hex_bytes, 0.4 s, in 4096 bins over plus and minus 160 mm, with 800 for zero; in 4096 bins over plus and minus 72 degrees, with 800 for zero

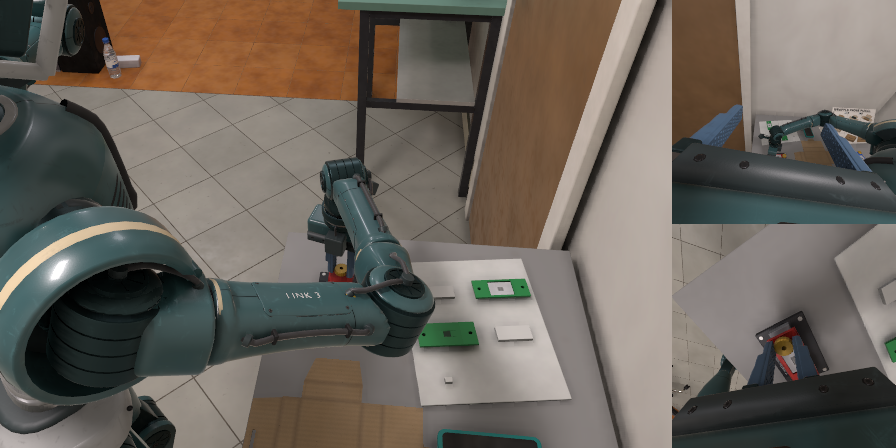R 9 813 716, -1 100 0, 94 1 -35, 25. L -259 267 795, 94 23 -25, -26 5 -96, 110. Base. Camera 864, 0 70 71, 100 0 0

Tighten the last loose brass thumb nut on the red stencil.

80C8017FF811801A71E40800800800800800800000800800800
